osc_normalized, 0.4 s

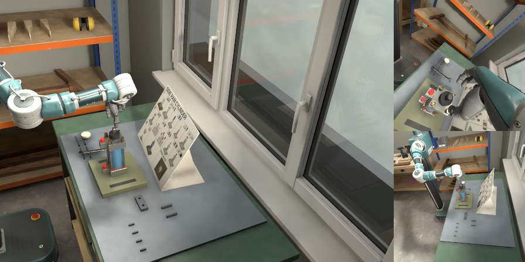R 488 -350 1078, -2 2 -100, -1 100 2, 56, tips 16 11 124, 23 83 126, 5 81 125, -10 41 63, -22 40 57. Base. Camera 175 -1648 1920, 39 74 -56, 90 -43 6

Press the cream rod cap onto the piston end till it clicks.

[0.002, -0.001, 0.042, 0.000, 0.000, 0.000, -0.15, -0.004, 0.006, -0.001, 0.000, 0.000, 0.000, 0.007, 0.003, 0.001, 0.001, -0.004, 0.011, -0.003, 0.001, 0.006, 0.000, 0.000, 0.000]
